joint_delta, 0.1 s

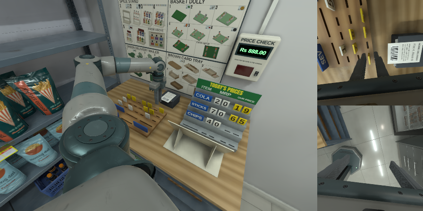R joints -15 130 20 118 -55 73 -144, 457 -390 351, 0 0 -100, 0 -100 0, 128. L joints 81 88 -89 98 -91 82 125, 457 636 105, 0 -1 -100, 91 42 0, 25. Torso joints 766. Base. Head 57 41. Camera 99 72 640, 41 64 -65, 84 -54 0

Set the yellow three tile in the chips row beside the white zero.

R499501500500500500500500 L475539491456509466417502 B500500500
